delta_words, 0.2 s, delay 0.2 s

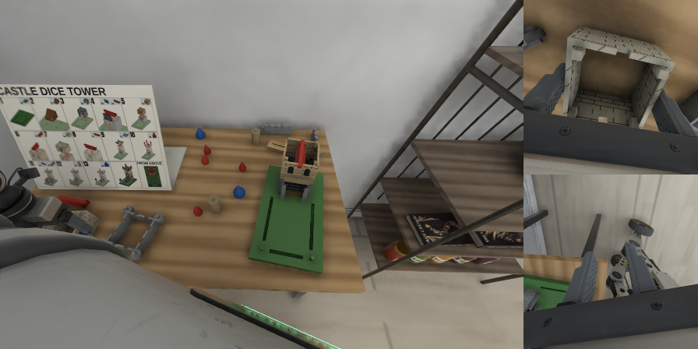R 399 286 57, 0 100 0, 27 0 -96, 33. L -504 486 194, 0 100 0, 100 1 7, 89. Base. Head 20 53. Camera 526, 0 79 61, 100 0 0

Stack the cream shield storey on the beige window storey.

R right 0 L up 2 close 11 B500500500 E499500
